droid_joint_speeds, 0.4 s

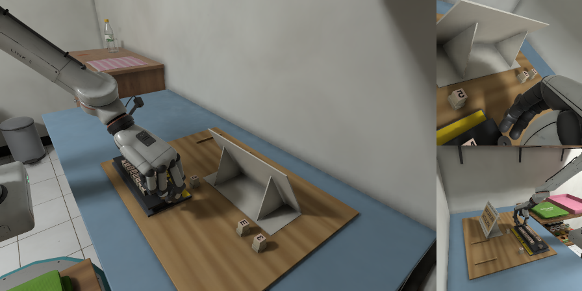R joints 26 3 129 -61 29 72, 492 -276 58, 0 -1 -100, 50 -87 0, 33, tips 21 40 176, 33 93 178, 9 94 178, -14 57 93, -30 56 85. Torso joints 424. Base. Camera 295 -808 511, 51 71 -49, 82 -58 0

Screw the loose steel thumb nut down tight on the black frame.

[0.06, -0.01, 0.01, 0.14, -0.14, -0.20, 0.83, 0.000, 0.014, 0.000, 0.000, -0.013, 0.000, 0.000, -0.012, 0.000, 0.000, 0.000, 0.000, 0.000, 0.000, 0.000, 0.000, 0.000, 0.000, 0.000]
